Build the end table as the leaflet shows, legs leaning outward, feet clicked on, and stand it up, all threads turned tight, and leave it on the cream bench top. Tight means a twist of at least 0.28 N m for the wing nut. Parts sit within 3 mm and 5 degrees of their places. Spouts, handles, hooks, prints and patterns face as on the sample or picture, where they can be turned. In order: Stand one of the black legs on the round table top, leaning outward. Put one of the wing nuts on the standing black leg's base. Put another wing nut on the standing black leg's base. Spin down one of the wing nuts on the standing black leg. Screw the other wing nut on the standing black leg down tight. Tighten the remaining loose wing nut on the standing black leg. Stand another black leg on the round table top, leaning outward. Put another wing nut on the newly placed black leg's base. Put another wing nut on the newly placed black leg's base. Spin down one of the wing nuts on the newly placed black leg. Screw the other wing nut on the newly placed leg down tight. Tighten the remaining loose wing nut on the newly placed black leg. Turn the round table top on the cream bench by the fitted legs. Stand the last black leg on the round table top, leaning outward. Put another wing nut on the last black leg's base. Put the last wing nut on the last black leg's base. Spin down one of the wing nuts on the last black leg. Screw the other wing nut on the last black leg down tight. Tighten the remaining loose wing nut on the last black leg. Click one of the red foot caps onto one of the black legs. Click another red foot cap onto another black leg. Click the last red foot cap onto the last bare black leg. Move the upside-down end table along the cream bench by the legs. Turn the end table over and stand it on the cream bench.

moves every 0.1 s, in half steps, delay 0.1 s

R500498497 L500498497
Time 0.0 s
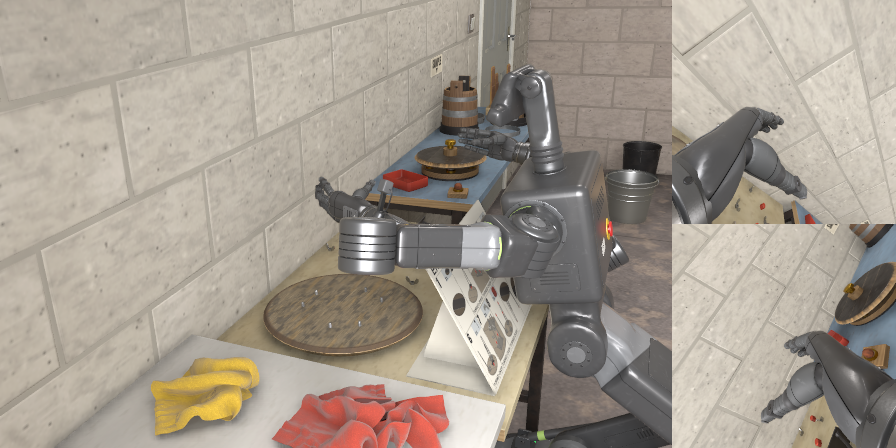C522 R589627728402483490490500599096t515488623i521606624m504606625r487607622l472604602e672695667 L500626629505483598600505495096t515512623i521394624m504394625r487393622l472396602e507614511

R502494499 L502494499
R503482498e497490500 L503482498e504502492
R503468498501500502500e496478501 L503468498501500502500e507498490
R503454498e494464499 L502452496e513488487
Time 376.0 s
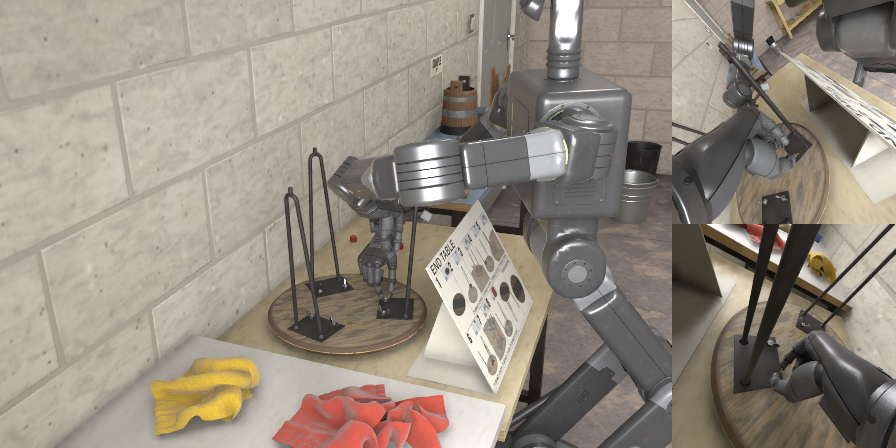C522 R521687618509599491446498416000t531540621i515564626m506544574r490541566l478539560e577631702 L529647578510599502453507412007t515469624i516437625m506457574r490460566l479460560e532575488

R498480492498438509500t488492503 L545498496
R498486492496436509500t486491503
R497484490496434509500t490494501
R499486490496434509500i500501500
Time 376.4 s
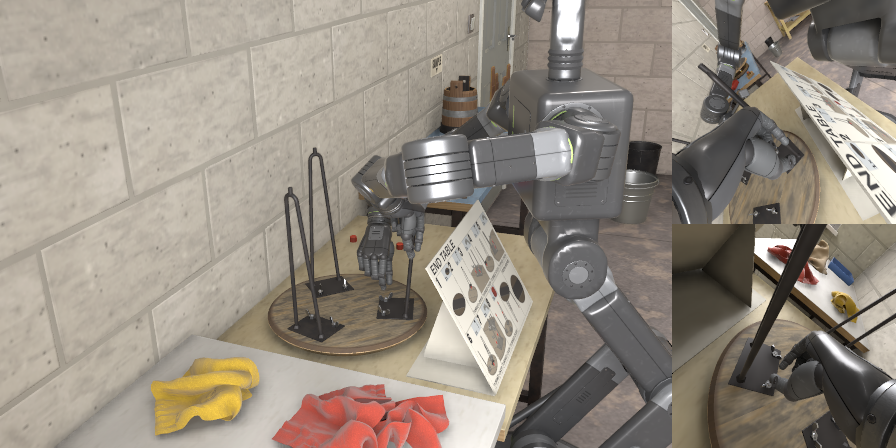C522 R520684616507600493480494402006t519532624i515562625m506544574r490541566l478539560e570628700 L534647578510599502453507412007t515469624i516437625m506457574r490460566l479460560e533575487

R497484490496434509500t498499500
R498484492496434509500
R500484492496434509500
R500484492496434509500
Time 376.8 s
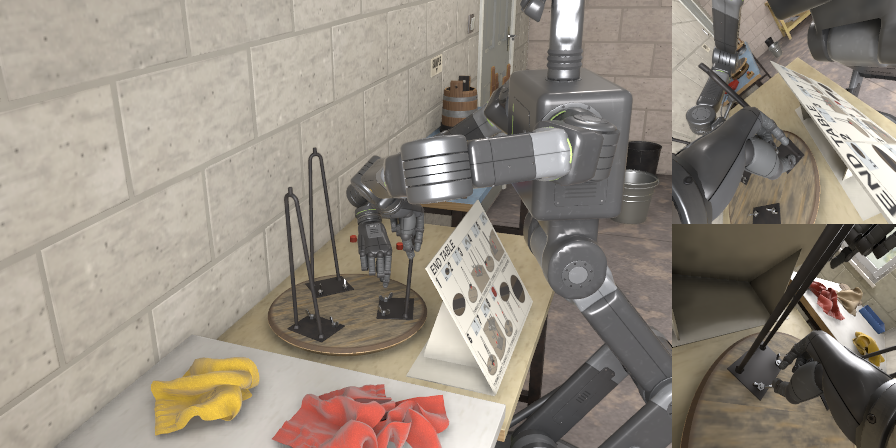C522 R520681614503600492528492404008t515531624i515563625m506544574r490541566l478539560e562628694 L534647578511599502453507412007t515469624i516437625m506457574r490460566l479460560e533575487

R499484490496434509500
R499484490497434511500
R499486490497434511500
R499486490496434509500
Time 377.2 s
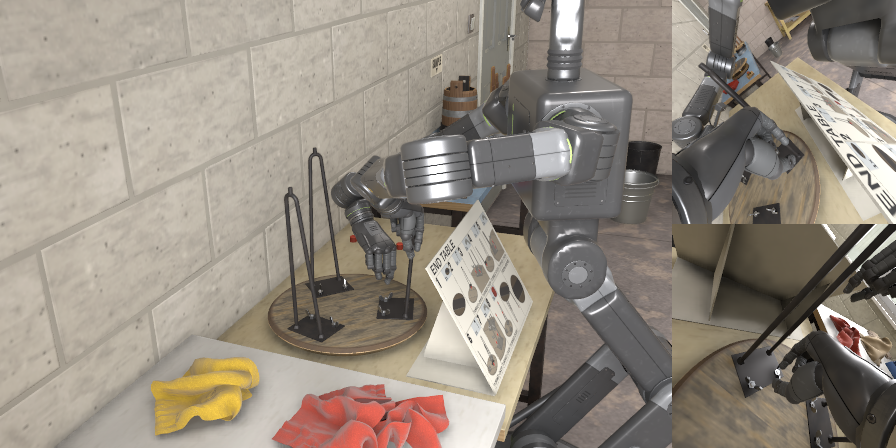C522 R519679613500600491567493426008t515531624i515563625m506544574r490541566l478539560e554627687 L534647578511599502453507412007t515469624i516437625m506457574r490460566l479460560e533575487

R499488490496434509500
R499492488498436509500
R500498484499436511500e460484453
R500506477496436509500e463486448
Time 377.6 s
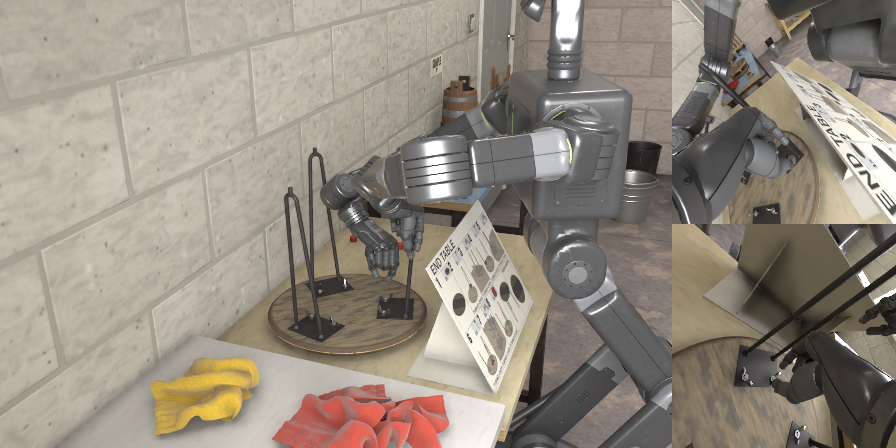C522 R519678610499599488592497461008t515531624i515563625m506544574r490541566l478539560e546625678 L534647578511599502453507412007t515469624i516437625m506457574r490460566l479460560e533575487

R500524471498448507500
R502546462499468504500
R505554465501486502500
R503548474 L502498501
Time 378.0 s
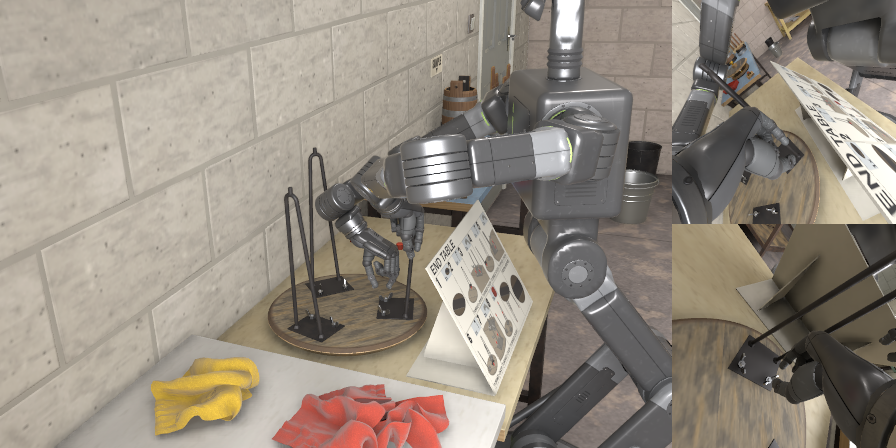C522 R519683604499599487599499484008t515531624i515563625m506544574r490541566l478539560e542626668 L534647578511599502453507412007t515469624i516437625m506457574r490460566l479460560e533575487

R503530487
hold
hold
hold
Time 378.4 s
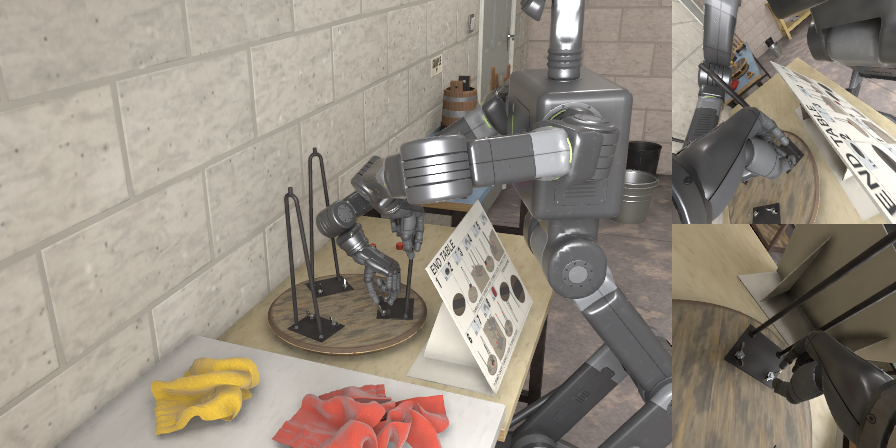C522 R519689602499599487599500485008t515531624i515563625m506544574r490541566l478539560e542628665 L534647578511599502453507412007t515469624i516437625m506457574r490460566l479460560e533575487

hold
hold
R501498502
hold
hold
R502498501
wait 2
R502506501
R501516502
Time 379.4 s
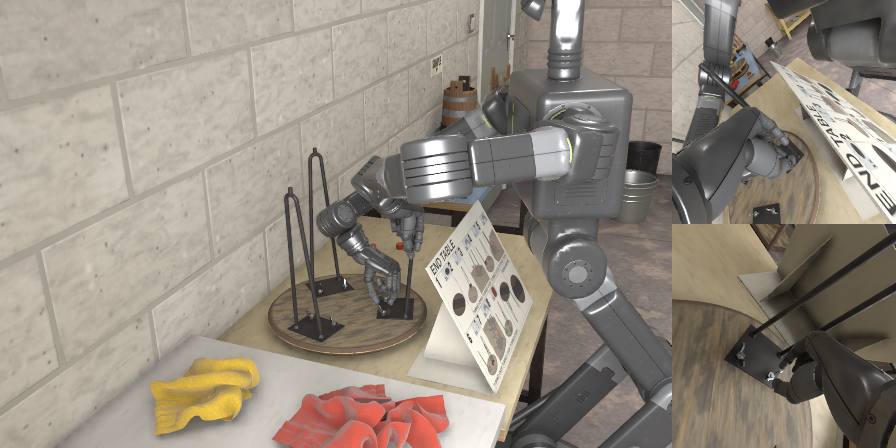C522 R519689602498599487599500485008t515531624i515563625m506544574r490541566l478539560e542628666 L534647578511599502453507412007t515469624i516437625m506457574r490460566l479460560e533575487

R501522502
R500522500501504502500
R502516499504516501500
R502510499508528500500
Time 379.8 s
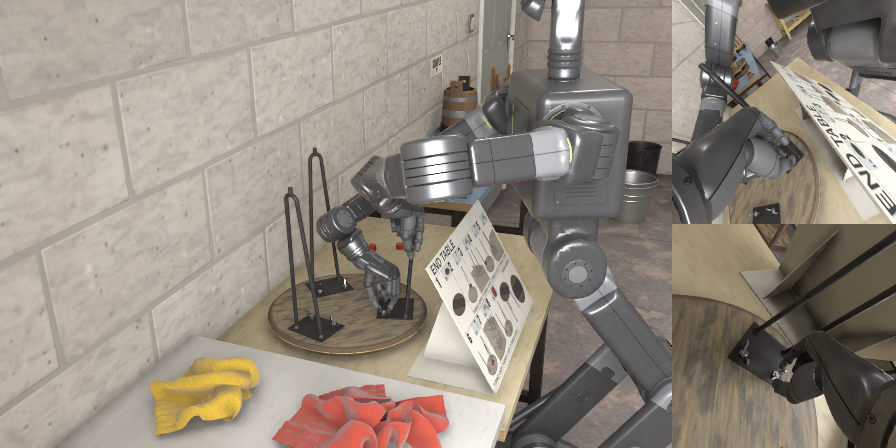C522 R519693602498599487599500484008t515531624i515563625m506544574r490541566l478539560e543630665 L534647578511599502453507412007t515469624i516437625m506457574r490460566l479460560e533575487

R502504499512538497500
R504500499512540497500
R504498499511540495500
R502498499511540495500t501506499i500496499m500500499r500500499l500500499
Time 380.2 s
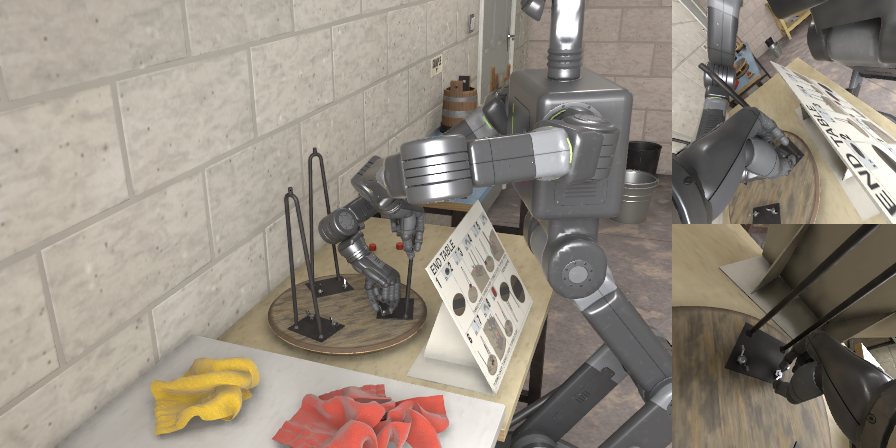C522 R519694602498600496591500458009t514529624i516563625m506544574r490541566l478539560e545631667 L534647578511599502453507412007t515469624i516437625m506457574r490460566l479460560e533575487

R502498499511540493500t502510498i501492498m500500497r500500497l501500497
R502498499511542493500t502510498i501492498e506500515
R504498499511542493500t502506499i500496499m500500497r500500497l501501497
R504498499510540491500t503502499i500501500m500500497r500500497
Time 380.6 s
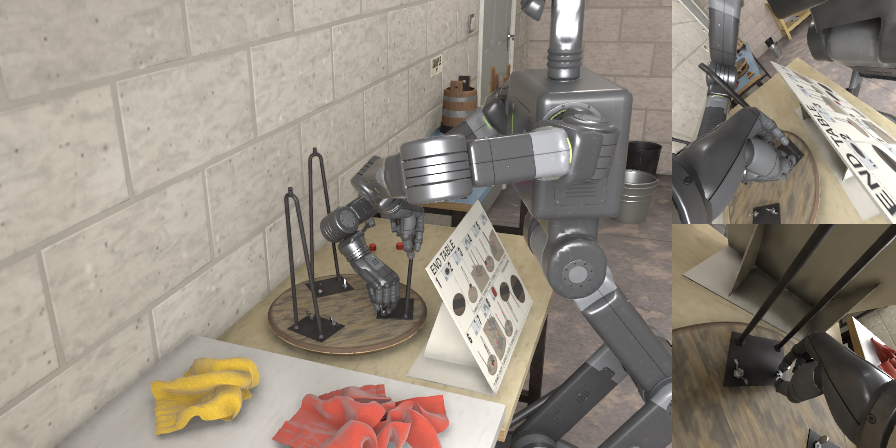C522 R519694602502600503576500435003t512533624i516557624m506544571r490541563l479540557e547632669 L534647578511599502453507412007t515469624i516437625m506457574r490460566l479460560e533575487

R504498499508540492500t503502500m500500497r500500497l500500498
R503498497508540490500m500500497r500501498l500500498
R504498499508542490500m500500499l500500499
R504498499508540490500t504502500i499502501r500500501l500500501
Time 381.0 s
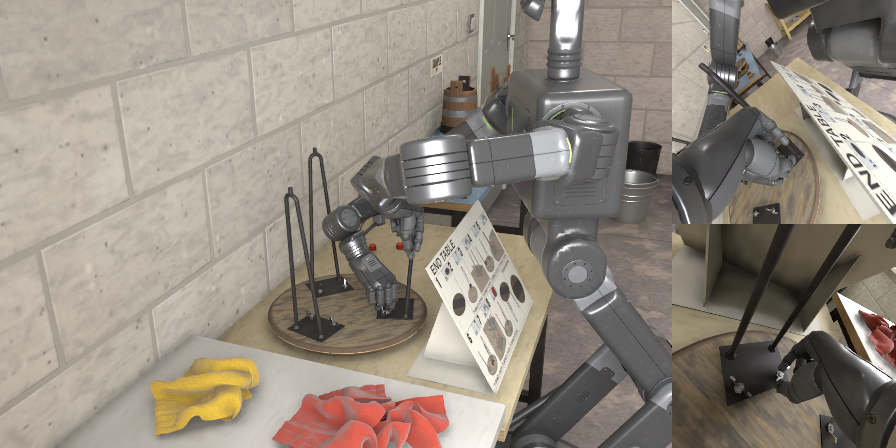C522 R519694602509599507559500419005t511531624i517558624m506544568r490541560l479540554e549633672 L534647578511599502453507412007t515469624i516437625m506457574r490460566l479460560e533575487

R502498499505540488500i499503501m500500502
R501498498505540488500t505501500r500500502l500500502
R501500498505542488500i499503501m500500502
R504500499505542488500m500500502r500500502l500500502
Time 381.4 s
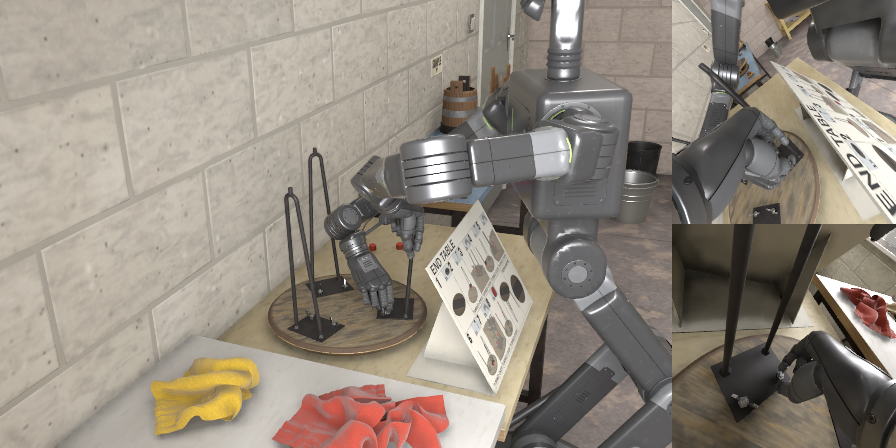C522 R519694602520598507532500405006t509530624i516559624m506544570r490541562l478540556e551634674 L534647578511599502453507412007t515469624i516437625m506457574r490460566l479460560e533575487

R502498499503540489500
R502498499502538491500m500500502
R504500499500532494500l501499501
R506500498499522498500r500500501
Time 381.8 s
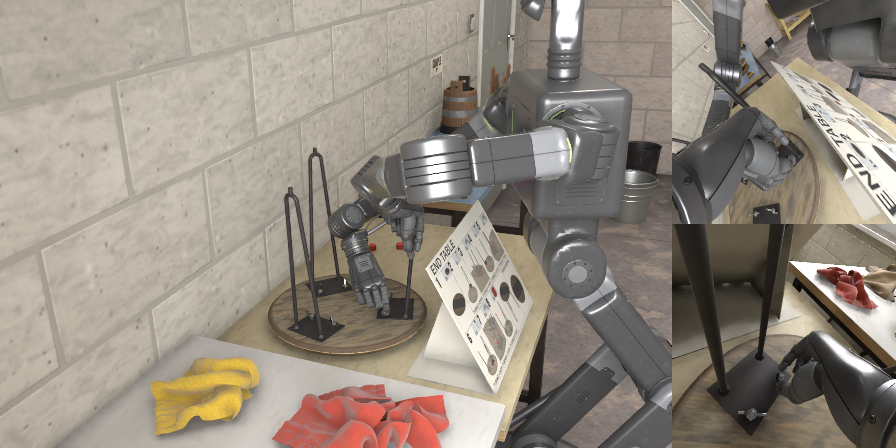C522 R519694602527596504511501401007t507530624i516560625m506544572r490541564l478540558e555635678 L534647578511599502453507412007t515469624i516437625m506457574r490460566l479460560e533575487

R504498499500516500500
R504498499500514500500
R504500499500514500500i499502500
R504500499500514500500
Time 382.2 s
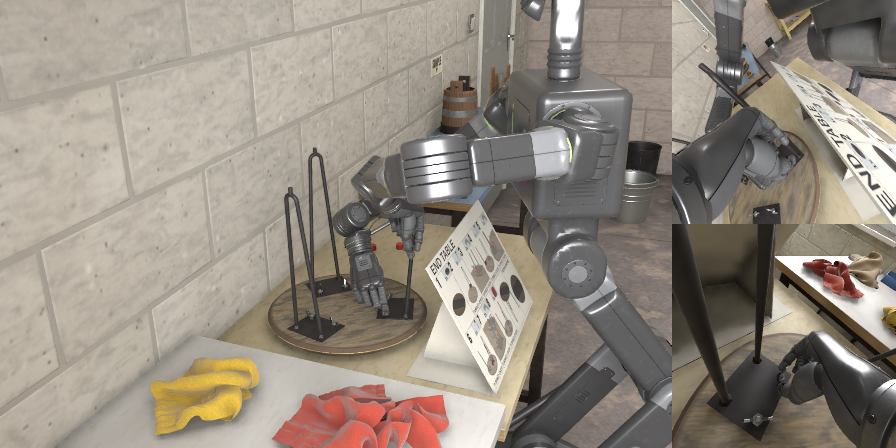C522 R520694602528596500499500400007t505530624i516560625m506544572r490541564l479539558e557636680 L534647578511599502453507412007t515469624i516437625m506457574r490460566l479460560e533575487

R502498499500514500500e508498512
R502498499500514500500
R502500499500514500500
R501500498500516500500t510502501
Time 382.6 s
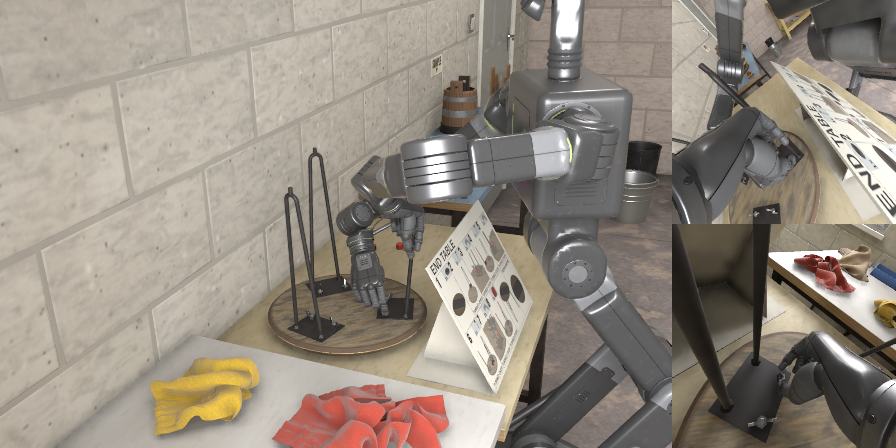C522 R520694602527596498491500400007t505530624i516560625m506544572r490541564l479539558e558636682 L534647578511599502453507412007t515469624i516437625m506457574r490460566l479460560e533575487

R499500498500516500500
R500498500498516501500
R500498500498514501500
R500500500500510500500
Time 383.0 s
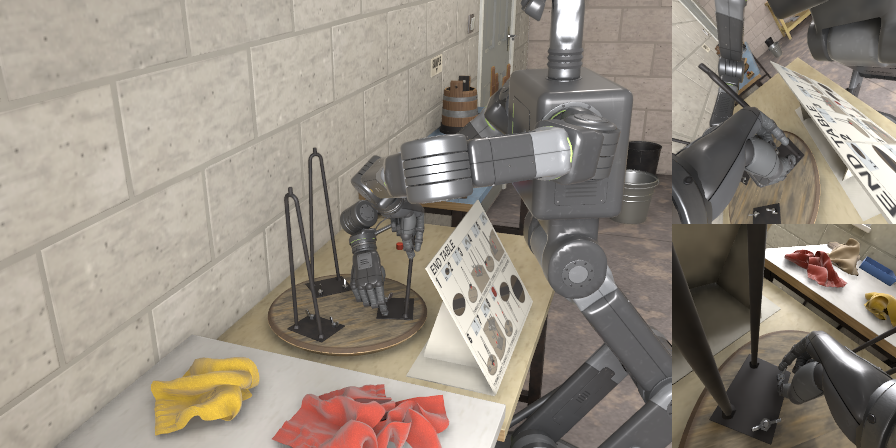C522 R520694601527596495483500401008t505529624i516560625m506544572r490541564l479539558e560636683 L534647578511599502453507412007t515469624i516437625m506457574r490460566l479460560e533575487

R499500498500508500500
R500500500500510500500
R500498500500510500500
R498498501500508500500
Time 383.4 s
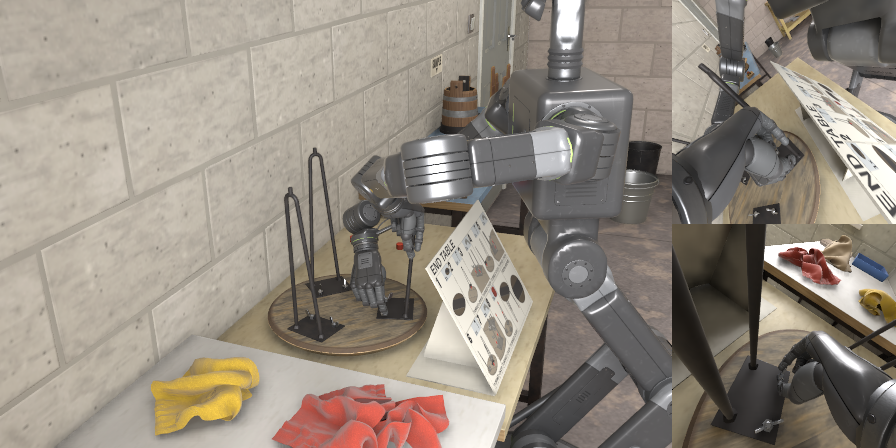C522 R520694601527596494478500402008t505529624i517560625m506544572r490541564l479539558e561637684 L534647578511599502453507412007t515469624i516437625m506457574r490460566l479460560e533575487

R498500499500506500500
hold
hold
R498500501500490500500 L498482484
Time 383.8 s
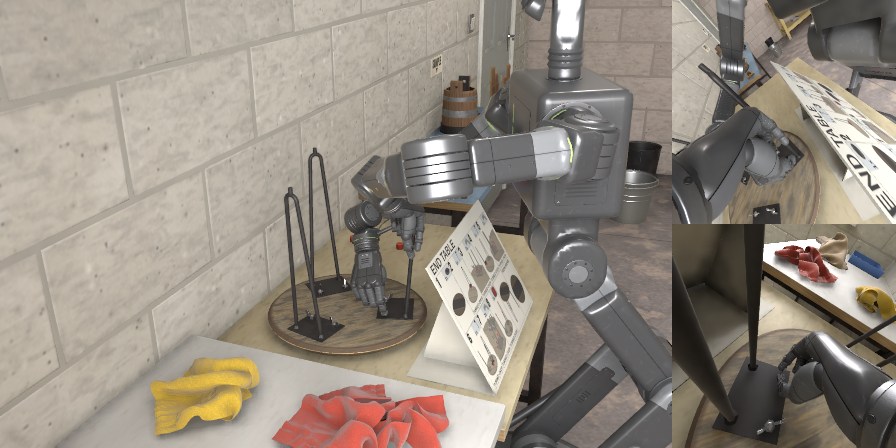C522 R519694601527596494476500403007t505530624i517560625m506544572r490541564l479539558e562637684 L534647578511599502453507412007t515469624i516437625m506457574r490460566l479460560e533575487

R498498501500476500500 L492462465
R496498501500460500500 L481442447501494502500
R497490503500454500500 L469436446499488502500e541468453
R499464511500458500500e463476485 L448456475497472505500e523470477
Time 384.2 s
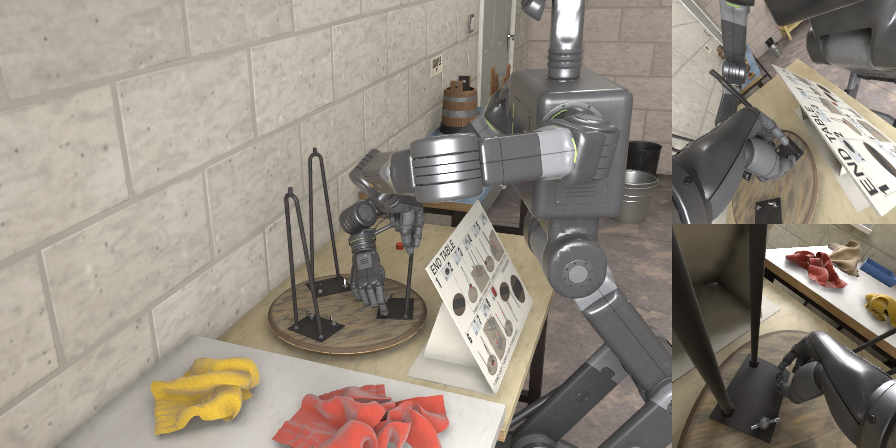C522 R519694602527596500498500400008t510530624i516562625m506544572r490541564l479539558e557636680 L531638570509600502456506411007t515469624i516437625m506457574r490460566l479460560e539571479

R502434524500468500500 L427488514496460507500e496478509
R505414548500482500500 L426522554496454509500e471486539
R513416569t501499500i500501501m500500502r500499502l500500501 L433546574496456509500e455490564
R519418584t500499500 L444558584496460507500e449486580
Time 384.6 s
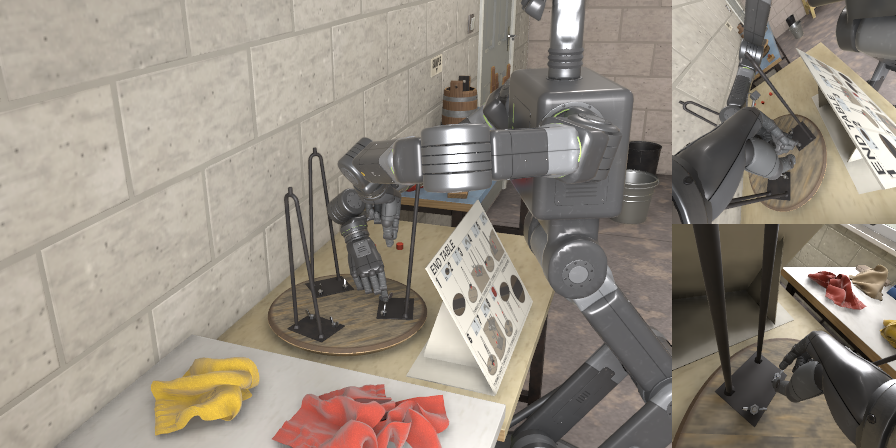C522 R519682607527596504513500401007t515531625i515562625m507544573r490541565l479539558e554629686 L518638574505600502478503403007t515469624i516437625m506457574r490460566l479460560e535568484

R526422588 L449560587498462509500e449480595
R539434589 L451562586498462509500
R551450588 L451562584498464509500
R563464586i500500499 L450562582498464509500e463476630
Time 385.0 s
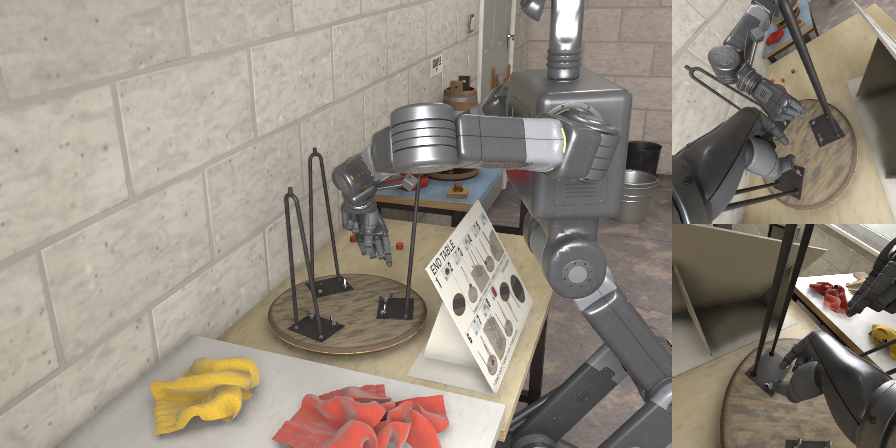C522 R525669624527596504513500401008t515531625i515563626m507544574r491540566l479539559e563621700 L508650590500600500503500400007t515469624i516437625m506457574r490460566l479460560e526564504

R569474585 L452560582498464509500e471484637
R574482579 L455560579498466509500e478500632
R572488574 L459556578498468509500e481538598
R575498569 L457558576498468509500e483590559
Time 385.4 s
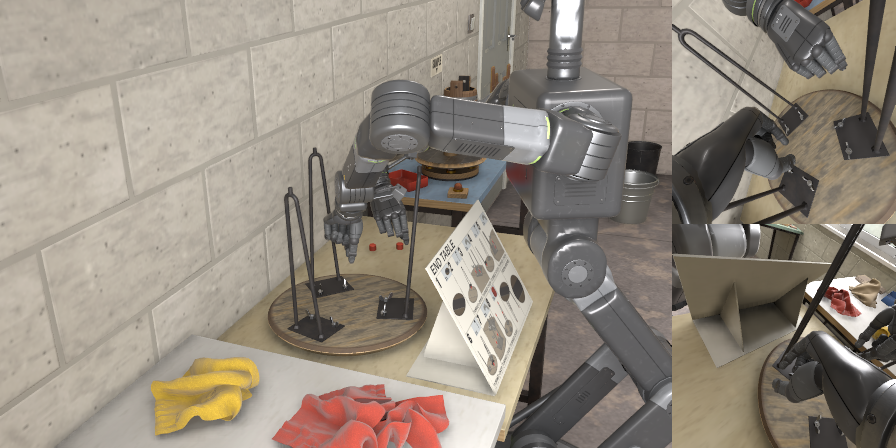C522 R538664640527596503513500401008t515531625i516563625m507544574r491540566l479539559e578612713 L498662605496600498525499403007t515469624i516437625m506457574r490460566l479460560e521565527

R583508567 L451558578498466509500e485634537
R583530552 L447562581498462509500e495652543
R576558527 L450564582498462509500e508638568
R558578492 L454564575498466509500e519622578
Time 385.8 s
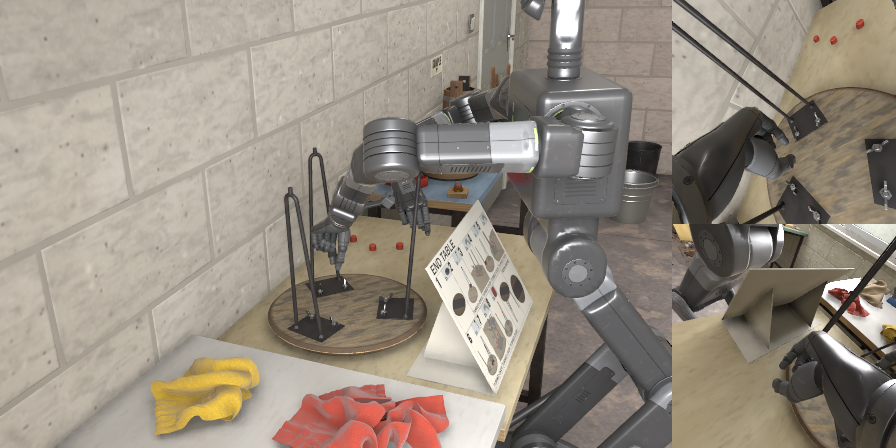C522 R554669652527596504513500401008t515531625i515563625m507544574r491540566l479539559e592603720 L488675622492600494549499413007t515469624i516437625m506457574r490460566l479460560e520590536

R534586466 L463562562500474508500e528606571
R513582449 L476558540500482506500e531594552
R502568448 L487550520e527576532
R500544461 L495536505501494502500e519550518
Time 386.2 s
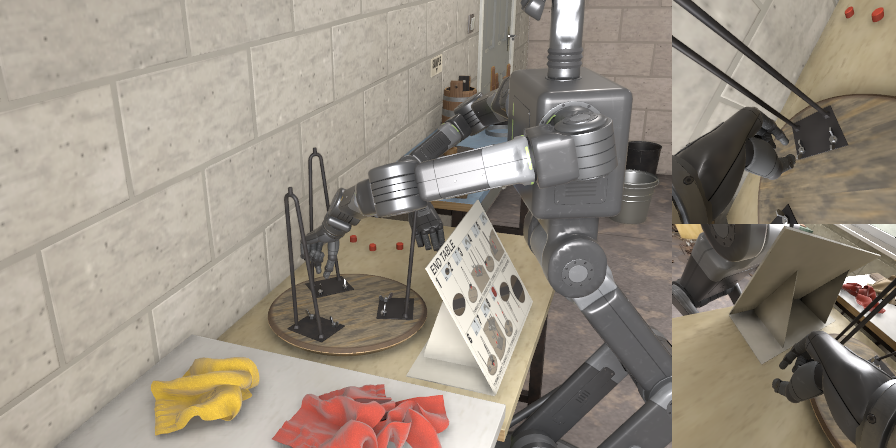C522 R558684646528596504513500401008t515531625i515563625m507544574r491540566l479539559e590613717 L482685631490599492560500420007t515469624i516437625m506457574r490460566l479460560e525607546

R500520479 Le510526508
hold
hold
hold
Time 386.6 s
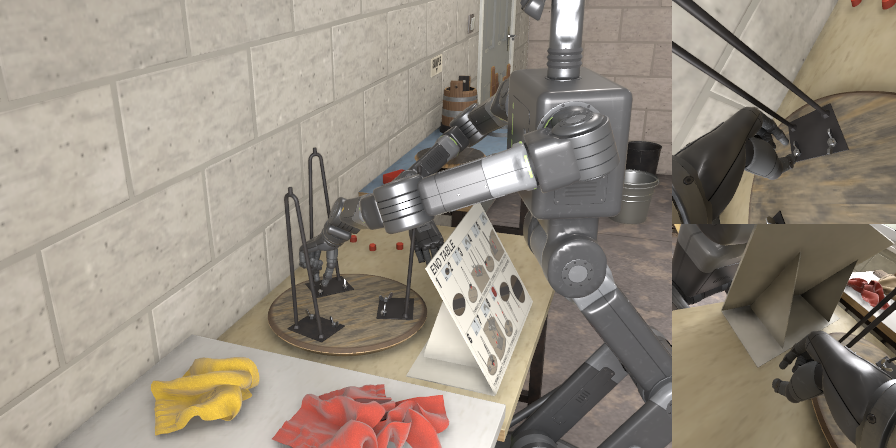C522 R558688643527596504513500401008t515531625i515563625m507544574r491540566l479539559e589615715 L482688632489599492561501421007t515469624i516437625m506457574r490460566l479460560e526610547

R499498498
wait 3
R501498498
hold
hold
L499506498
L498514501e508520508
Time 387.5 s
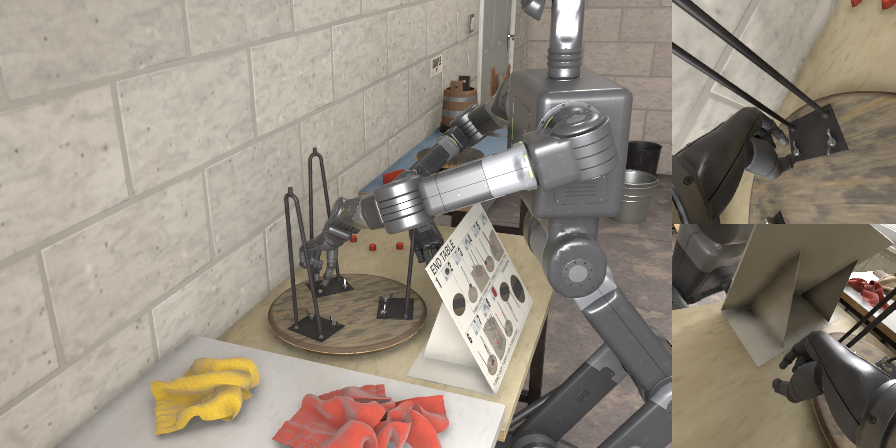C522 R558688643527596504513500401008t515531625i515563625m507544574r491540566l479539559e589615715 L482688632489599493561501421007t515469624i516437625m506457574r490460566l479460560e526610547

L500520500e513528509
L502520499500502500500e512528507
L501514498499512502500e511522501
L502512499497526505500e508522498
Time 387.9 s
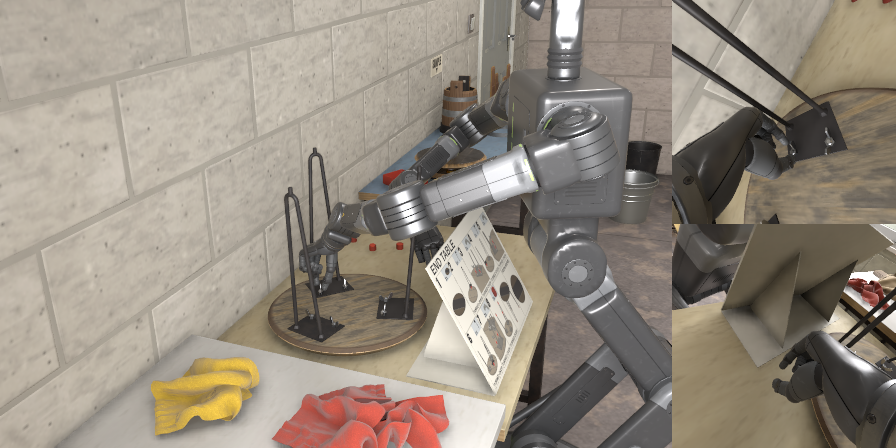C522 R558688643527596504513500401008t515531625i515563625m507544574r491540566l479539559e589615715 L482692632489599492561500420007t515469624i516437625m506457574r490460566l479460560e529615548

L501504498496534507500e506518492
L501502496498538507500e505516488
L500496492498538507500e505514486
L497498490498538507500t499500500e505514488
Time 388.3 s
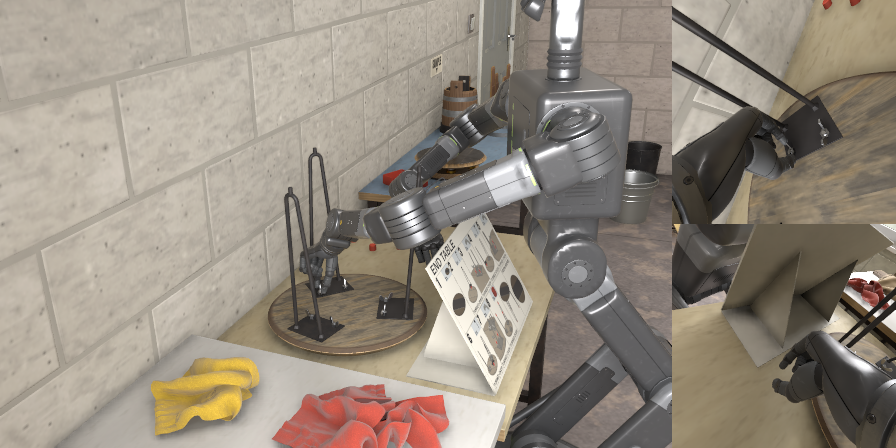C522 R558688643527596504513500401008t515531625i515563625m507544574r491540566l479539559e589615715 L481693632484598493542501409008t516469624i515436625m506457574r490460566l479460560e529618546

L497498490498538509500i500502500e504508493
L497498490498538509500t496501500i500503500
L498498492498538509500t494501500i500504499
L498500494498538507500t492501500i501506499
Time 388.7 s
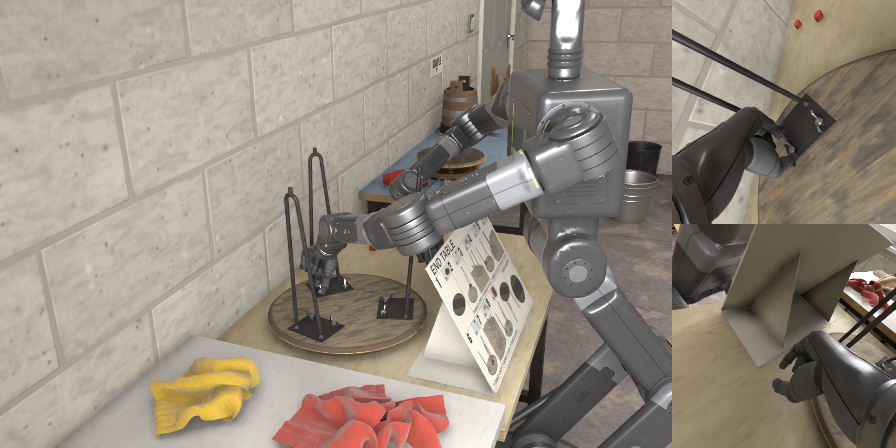C522 R558688643527596504513500401008t515531625i515563625m507544574r491540566l479539559e589615715 L481693631477597497518501402008t521468624i515433626m506457574r490460566l479460560e530619545

L500500494500538506500t490502500
L502500493500540506500t487502500i501508498
L502500493500540506500t485502500
L500500494499540502500t484502500i501510498e504498522
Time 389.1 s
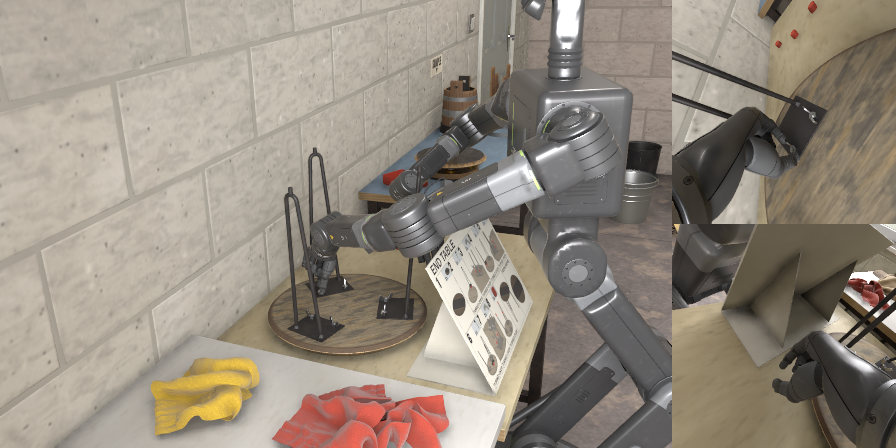C522 R558688643527596504513500401008t515531625i515563625m507544574r491540566l479539559e589615715 L481693631473596504491501400009t523468624i514433626m506457574r490460566l479460560e531621546

L500500494498534501500t482502500
L500500494500528500500t481502499i502511497
R499498498 Lt480502499i502512497
L500500494501510502500t478502498i502513496
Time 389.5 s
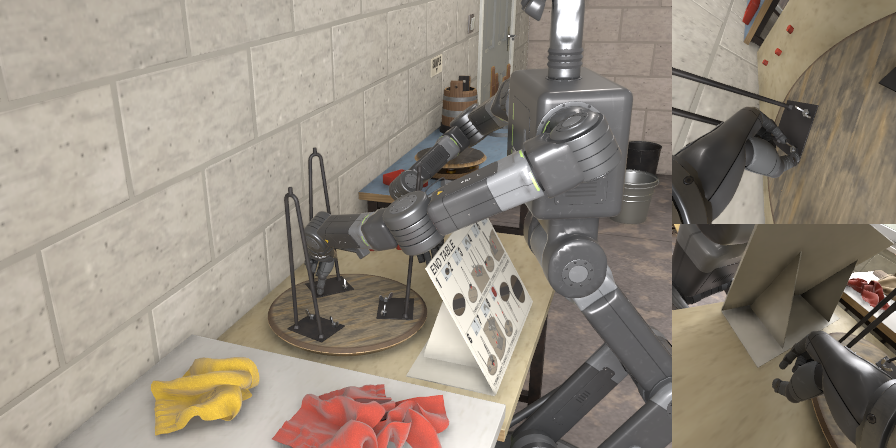C522 R558688643527596504513500401008t515531625i515563625m507544574r491540566l479539559e589615715 L481693631474596508475502403009t522469625i514433626m506457574r490460566l479460560e532621549

Lt477502498i502513496
Lt476502498i502514496
Lt475501497i502514496
R494498510500508500500t500494500i499506500 L498498494498496501500t475501497i503515496
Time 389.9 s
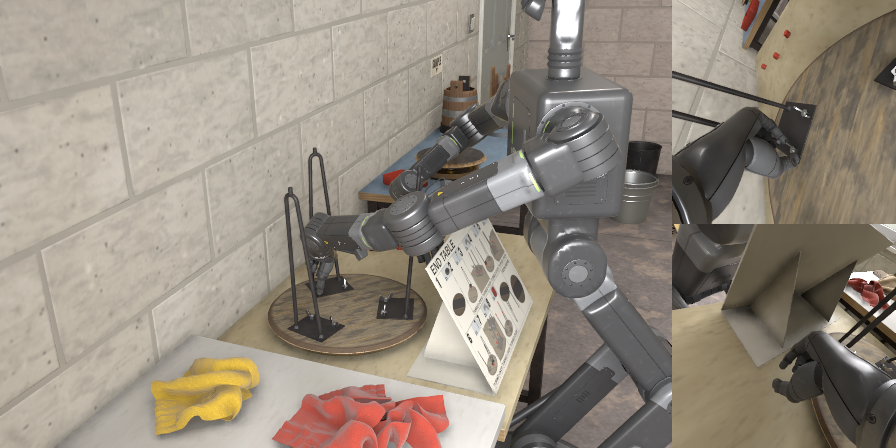C522 R558688643527596504513500401008t515531625i515563625m507544574r491540566l479539559e589616715 L481693631474596509474502403009t521470625i515433626m506457574r490460566l479460560e532621549

R481496530499518498500t500492500i499508500 L501496496498484501500t474501496
R467496555499534498500i500506500 L503482495498476501500i503516495
R456496574499546496500 L509456489498474501500t476500496
R450496588497554497500 L523430471501480502500t486500498i502512496
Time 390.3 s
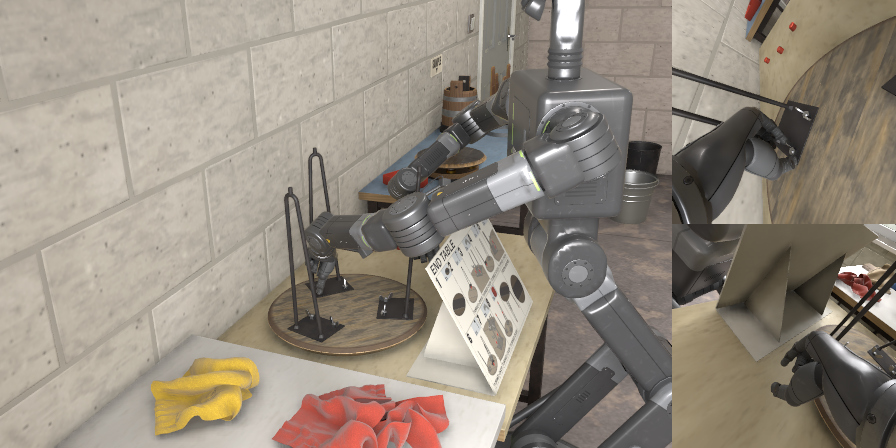C522 R554688650529596499498499400019t515523625i515570625m507544574r491540566l479539559e593610718 L482693631473596504487501401010t515471624i515434626m506457574r490460566l479460560e529619544

R445494596497558497500 L545418444t502494499i502510498m500500499r500500499l500500499
R442494599498560499500 L561428427t515489499i500502499m500500497r500500497l500500497e476446388
R443494601499560496500 L562434425499500498500t511500502i498491503m500500501r499500500l500501500
R443494603499562496500 L558440430r500500501
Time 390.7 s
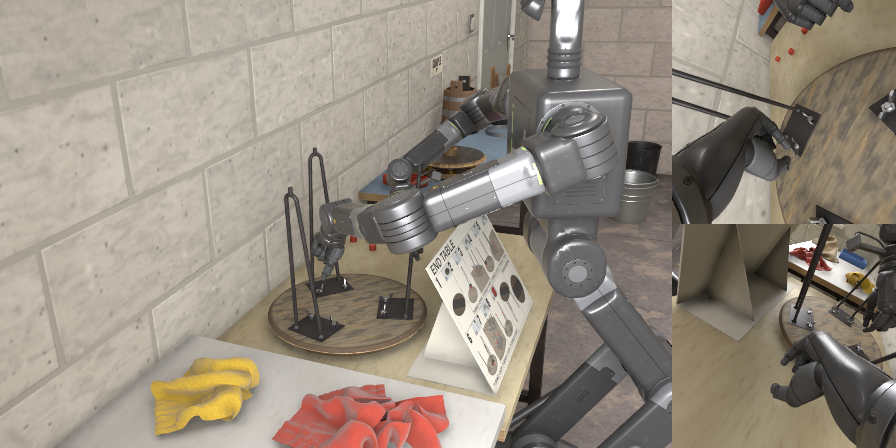C522 R542687670528595484456498410019t515523625i515570625m507544574r491540566l479539559e598602721 L491677619472596503493501400000t513464622i517445623m506457573r490460564l479461558e524608523

R443494603499562496500 L550450441
R441494603497562497500 L536464457
R443494601497560497500 L518480476
R445496600497560497500
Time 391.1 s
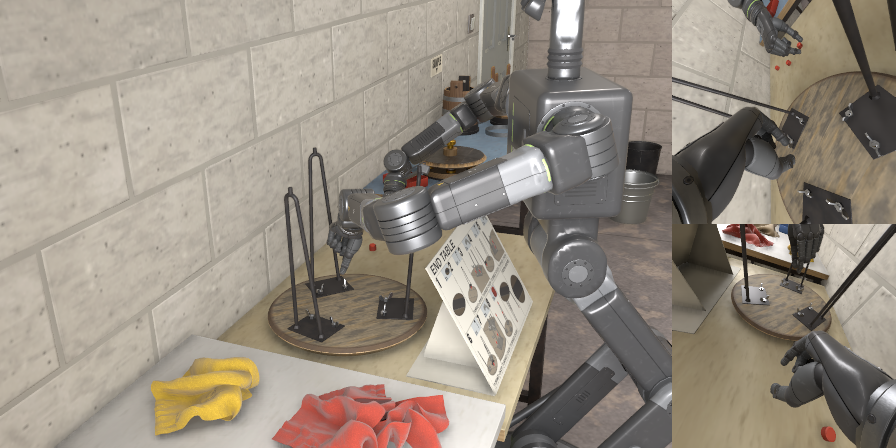C522 R532686687523594474427498431019t515523625i515570625m507544574r491540566l479539559e600599722 L498670611472596503493501400007t515469624i515438625m506457575r490460566l479461559e525604512

R443496601499562496500
R448506591499556496500
R457522572499546498500e484522494
R471536547499530498500
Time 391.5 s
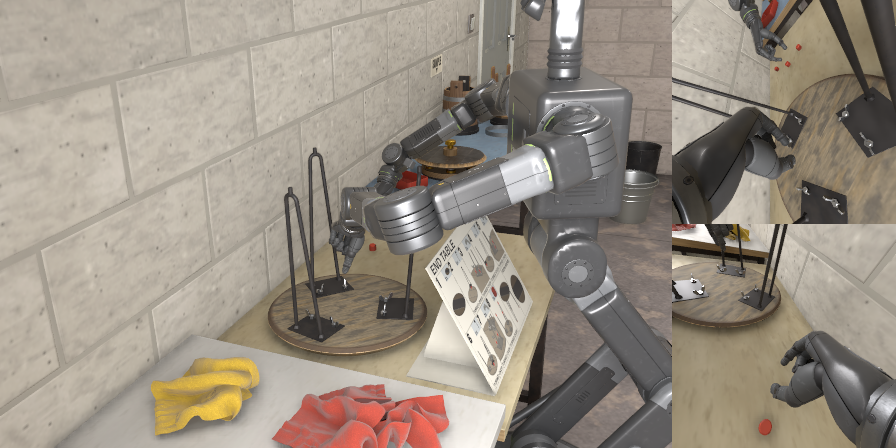C522 R520688707512593464406500467019t515523625i515570625m507544574r491540566l479539559e599602722 L498670611473596503493501400007t515469624i515438625m506457575r490460566l479461559e525604512

R485538523502516499500
R496532507502506499500
hold
hold
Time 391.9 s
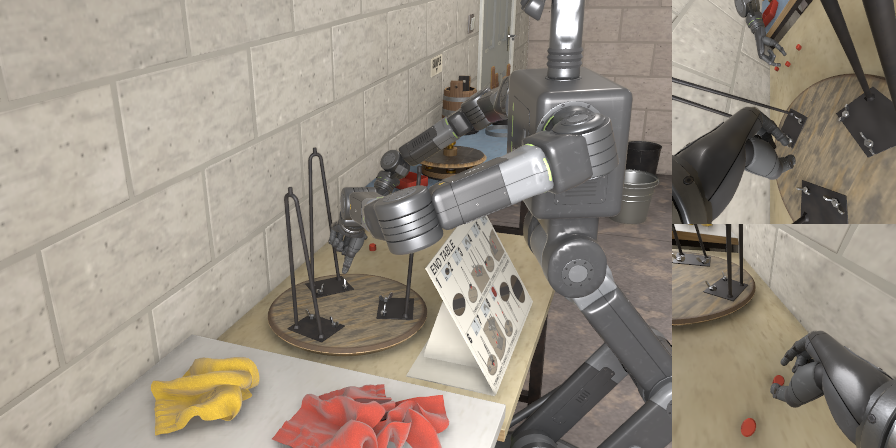C522 R518694710510593464403500474019t515523625i515570625m507544574r491540566l479539559e597606720 L498670611473596503493501400007t515469624i515438625m506457575r490460566l479461559e525604512

hold
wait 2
R502504499
R500512500
R500520500
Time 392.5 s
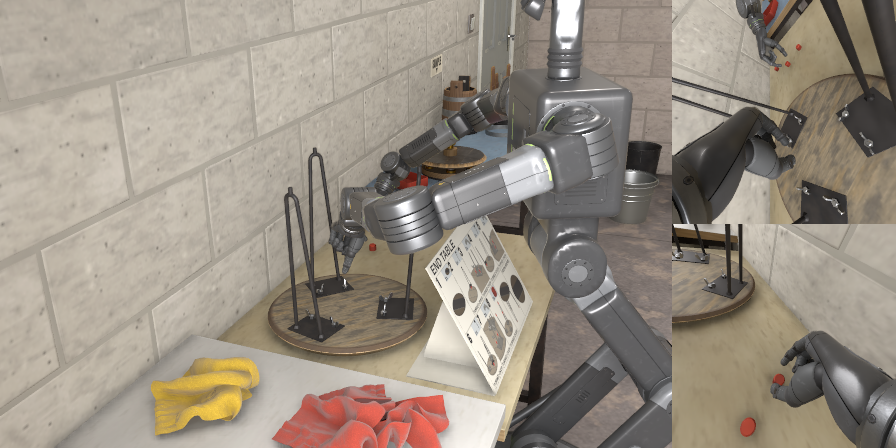C522 R518695710510593464404500474019t515523625i515570625m507544574r491540566l479539559e597607720 L498670611473596503493501400007t515469624i515438625m506457575r490460566l479461559e525604512

R500520500
R502520499
R502516499
R501512498
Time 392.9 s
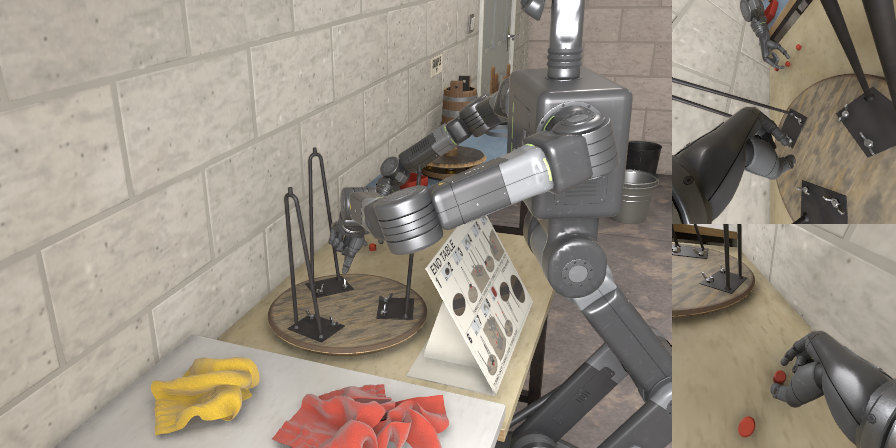C522 R518699711510593464404500474019t515523625i515570625m507544574r491540566l479539559e596611718 L498670611473596503493501400007t515469624i515438625m506457575r490460566l479461559e525604512

R501506498
R501502498
hold
hold
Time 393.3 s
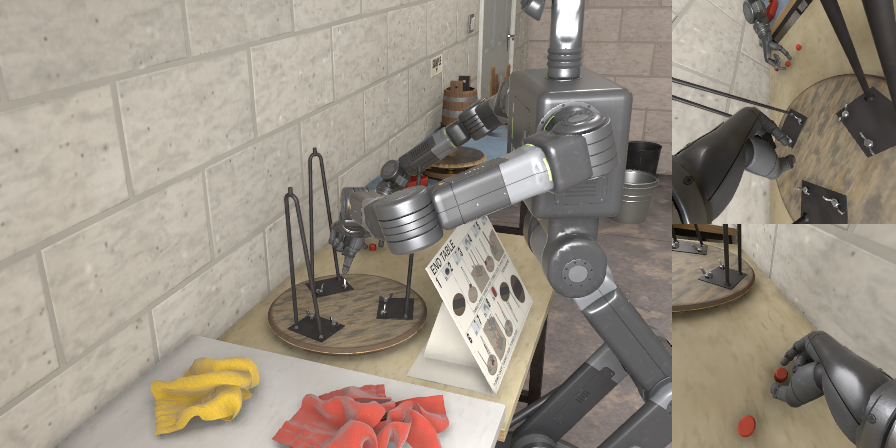C522 R518701711510593464404500474019t515523625i515570625m507544574r491540566l479539559e595612718 L498670611473596503493501400007t515469624i515438625m506457575r490460566l479461559e525604512

Rt500507500i499496500
hold
Rt500506500i500496500
Rt500505500i500495500
Rt500505500
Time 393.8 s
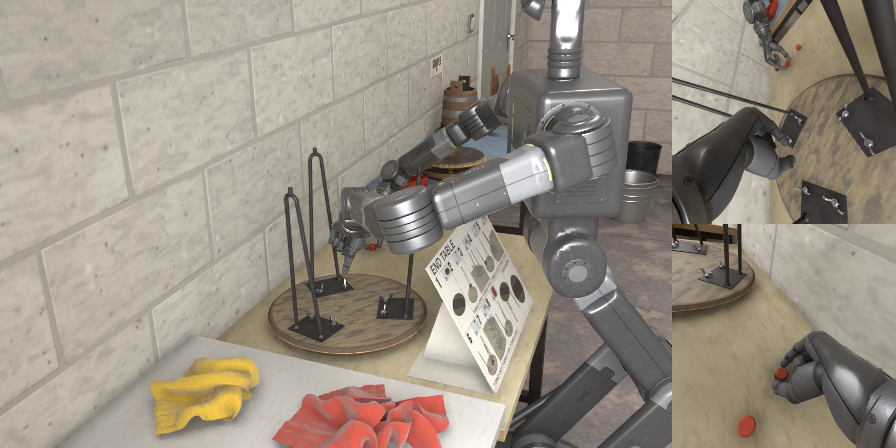C522 R518701710510593464404500474009t515530625i515566625m507544574r491540566l479539559e595612718 L498670611473596503493501400007t515469624i515438625m506457575r490460566l479461559e525604512

Rt500505500i500495500
Rt501505499i501495499
Rt501513496i502487496m500500497r500500498l500500498
Rt502521492i504479492r500500497
